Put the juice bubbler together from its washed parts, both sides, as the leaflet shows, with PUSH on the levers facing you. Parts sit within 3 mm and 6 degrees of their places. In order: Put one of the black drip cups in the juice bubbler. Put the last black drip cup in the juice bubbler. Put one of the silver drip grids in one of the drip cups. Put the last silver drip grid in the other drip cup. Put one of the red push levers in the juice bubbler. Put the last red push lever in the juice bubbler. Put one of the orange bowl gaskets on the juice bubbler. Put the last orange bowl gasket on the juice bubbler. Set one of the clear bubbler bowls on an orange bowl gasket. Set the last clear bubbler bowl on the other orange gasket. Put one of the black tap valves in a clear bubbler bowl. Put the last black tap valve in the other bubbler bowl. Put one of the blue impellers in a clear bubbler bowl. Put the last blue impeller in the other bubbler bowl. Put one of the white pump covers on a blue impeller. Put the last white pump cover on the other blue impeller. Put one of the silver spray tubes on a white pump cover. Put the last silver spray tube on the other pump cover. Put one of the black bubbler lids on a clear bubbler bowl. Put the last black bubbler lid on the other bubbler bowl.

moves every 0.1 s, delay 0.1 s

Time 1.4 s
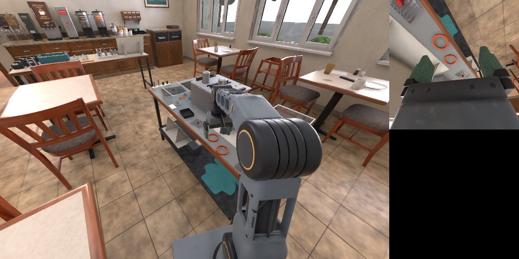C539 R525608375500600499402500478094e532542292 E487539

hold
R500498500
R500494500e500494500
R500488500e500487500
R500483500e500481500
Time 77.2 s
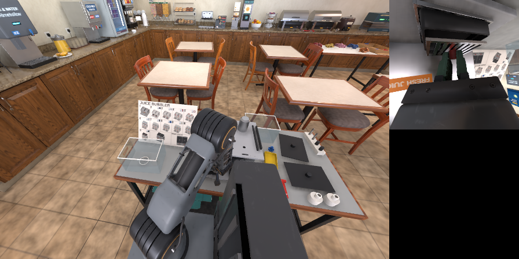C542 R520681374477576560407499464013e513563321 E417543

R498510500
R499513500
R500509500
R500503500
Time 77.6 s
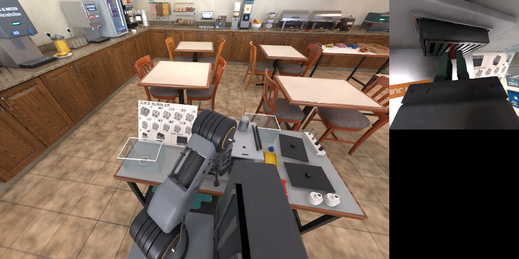C542 R520685374477577559407500464013e514566323 E417543

hold
hold
R500500500500500500510
hold
hold
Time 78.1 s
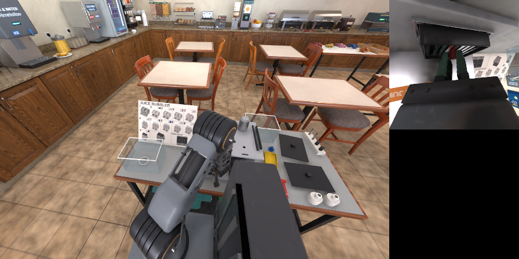C542 R520685375477577560407500464014e514566323 E417543

hold
R499495500500499500500
R499487499500498500500
R496482492499495499527
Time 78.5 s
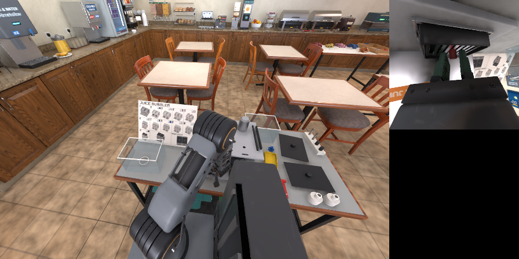C542 R520684374476577559407500463023e513565322 E417543

R491481483498489499500
R487481476497483499500
R484479471496480498500
R481475466495475496500
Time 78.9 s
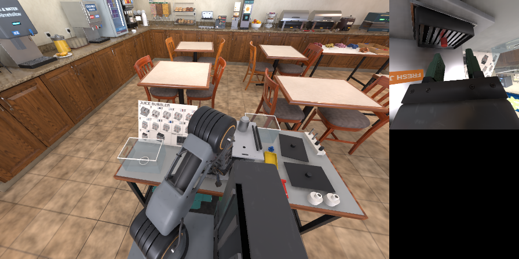C542 R516675367468579552415500447050e509556314 E417543

R476469460494468495500
R473463457494463493500
R471458459493461491500
R473457474493465490500
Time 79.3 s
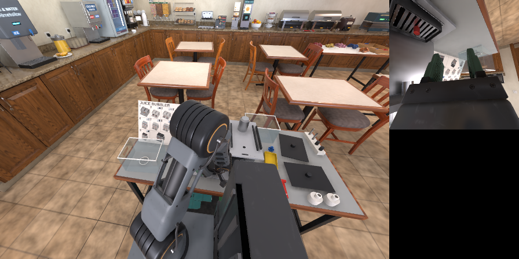C542 R503658347457587522456501410050e496544301 E417543

R479458498495473489500
R486462523496483489500
R492468545497494489500
R497475558497503491500
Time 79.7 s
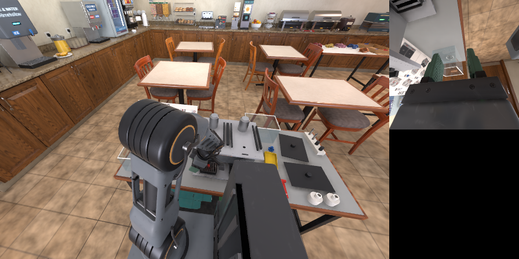C542 R498644352467594506482500402050e484540295 E417543

R498480563498510492500
R498483564498516493500
R496484564498521493500
R489486553498523494500
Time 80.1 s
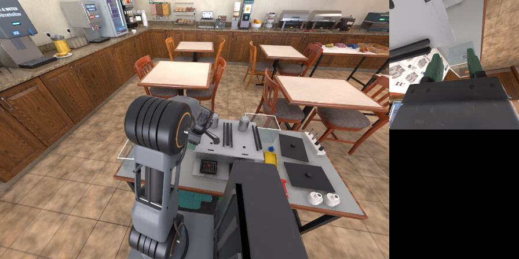C542 R497635379480598506465499406050e485544308 E417543

R478487534498525496500
R468489508499526497500
R459493484500527498500
R454497467500526500500
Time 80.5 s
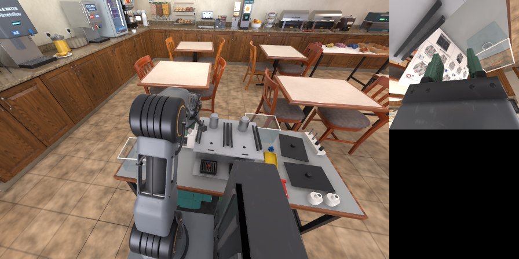C542 R483630387491599509429500429050e479543307 E417543

R451501460501524501500
R449508462503524502500
R446514469504524503500
R446519479505523503500
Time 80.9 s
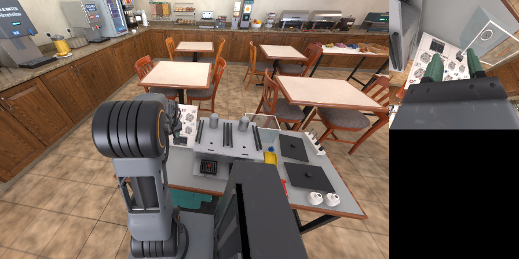C542 R464632373493599515411501455050e473539293 E417543

R447523487506522503500
R451524491507520503500
R456523491506516502500
R460521490506513501500
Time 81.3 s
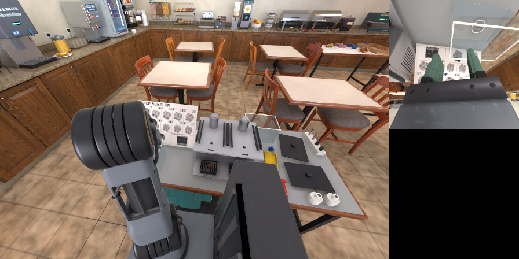C542 R443641368497596526401501485050e467539294 E417543

R463520489506511501500
R466520488506510501500
R469520488506509501500
R471521488506507501500
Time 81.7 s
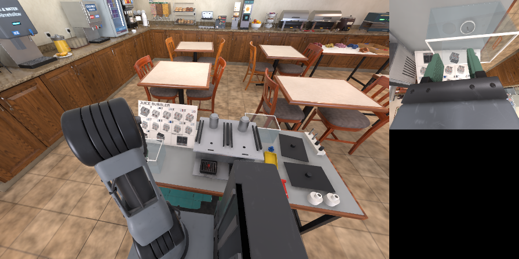C542 R428650363502594535400502501050e459542298 E417543

R472523488507506500500
R474525489508506500500
R475527491509505500500
R475532492510504500500
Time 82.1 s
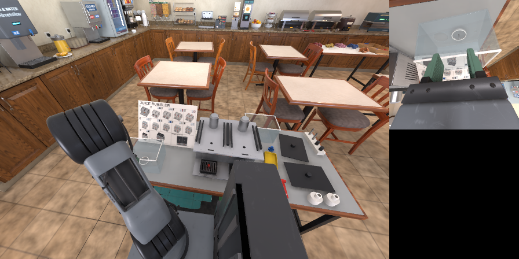C542 R416660358506589545401502511050e446547302 E417543

R474537492512503499500
R477536492512503499500
R482531494511502499500
R489521497508501500500
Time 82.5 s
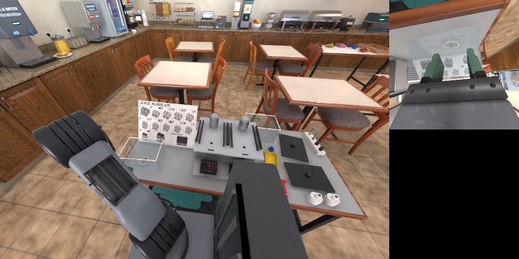C542 R406675355510580559401502515050e429560306 E417543

R495509499
hold
R501500500
hold
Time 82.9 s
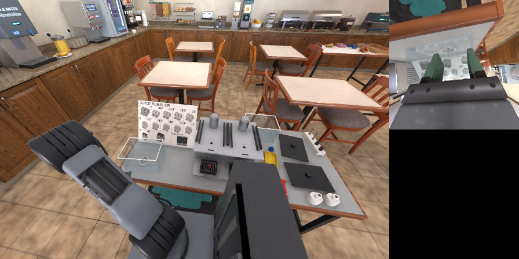C542 R403679354510577563401501516050e426562306 E417543

B502500500
B507500501
B516500501
B525500501
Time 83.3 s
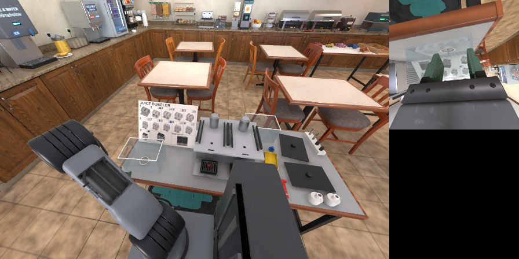C542 R403679354510577563401500516050e424562306 E417543

B532500501
B539500502
B547500502
B554500503
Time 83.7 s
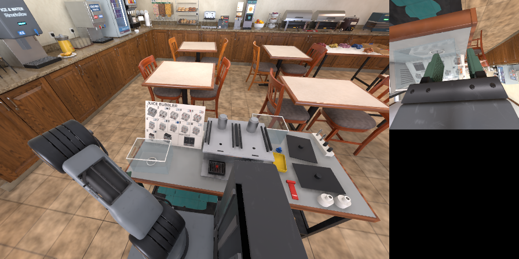C542 R403679354510577563401500516050e426562306 E417543

B559500503
B562500504
B566500504
B569500505
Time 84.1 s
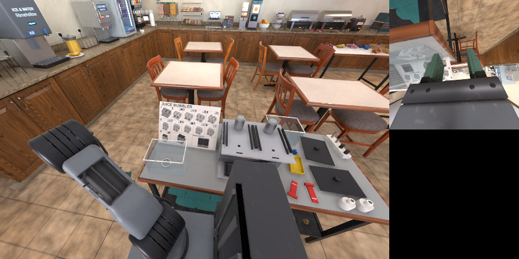C542 R403679354510577563401501516050e426562306 E417543

B571500505
B571500505
B570500504
B569500504
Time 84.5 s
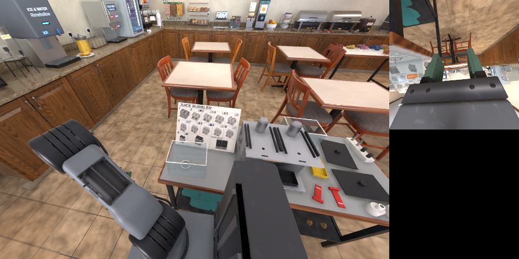C542 R404679354510577563401501516050e422562307 E417543

B567501504
B563501504
B558500502
B553500501
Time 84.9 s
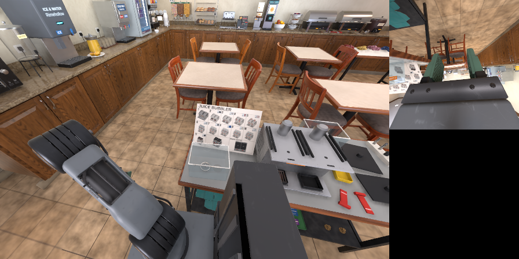C542 R404679354511577563401501516050e426562306 E417543

R500500500 B546500502
B539500503
B532500502
B524500501
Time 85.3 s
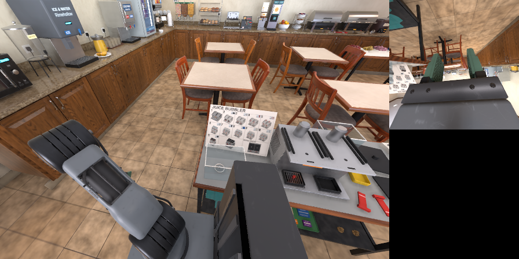C542 R404679354511577563401501516050e425562306 E417543

B516500501
hold
B503500498
B506500493
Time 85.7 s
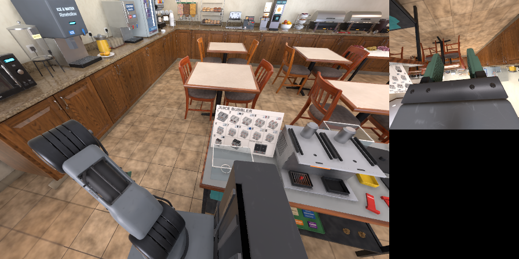C542 R404679354511577563401501516050e426562306 E417543

B512500486
B518500479
B523500473
B528499468
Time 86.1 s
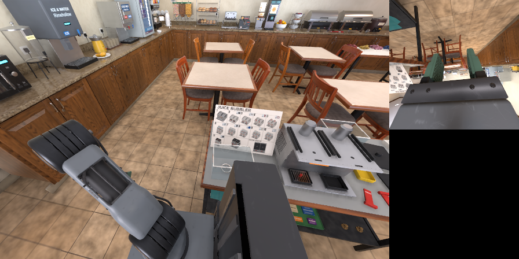C542 R403679354510577563401501516050e426562306 E417543

R500500501 B534499462
B539499458
B543498454
B548498447
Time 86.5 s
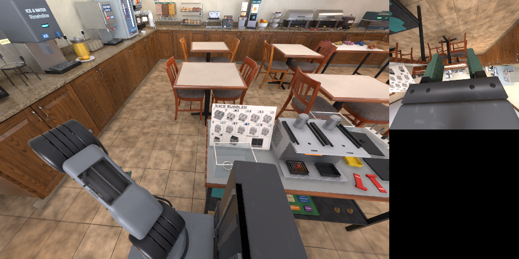C542 R404679355510577563401501516050e426562307 E417543

B552497443
B555497440
R501500500 B560496436
B563496433
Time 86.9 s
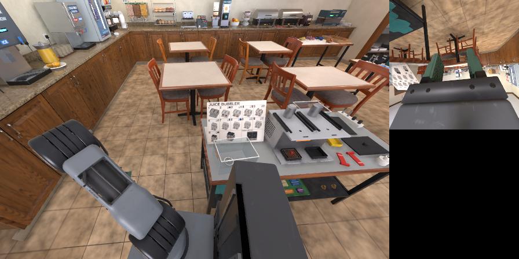C542 R404679354510577563401501516050e426562307 E417543

B566496429
R500500501 B568495427
B570495424
B571495424
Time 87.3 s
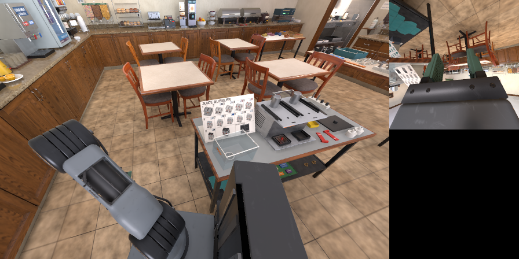C542 R404679355510577563401501516050e423562309 E417543

B573495423
B574494421
B574494419
B574494421
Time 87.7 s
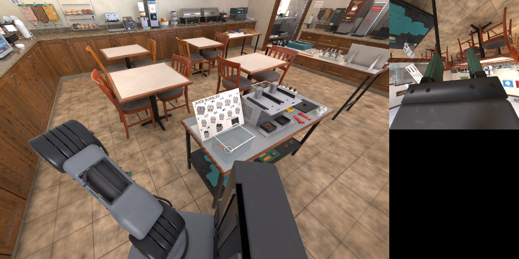C542 R404679355511577563401501516050e426562307 E417543

B574494422
B573494423
B572494424
B570495426
